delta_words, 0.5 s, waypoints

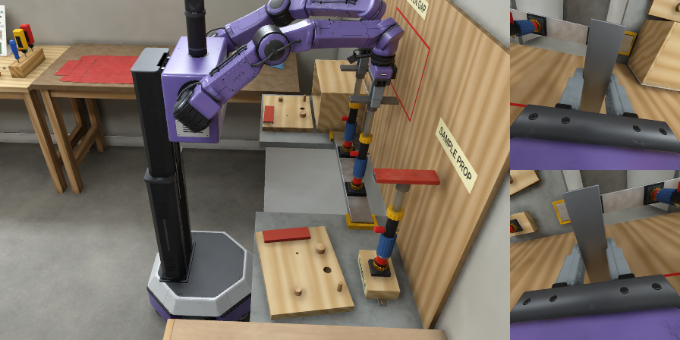R 383 615 1185, 1 100 0, 5 0 100, 35. L 390 613 1426, 0 100 0, 3 0 100, 35. Base. Camera 1808, 1 60 80, 100 -1 0

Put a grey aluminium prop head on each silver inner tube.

R down 14 tipaway 0 close 35 L left 1 down 15 close 35 B500500500
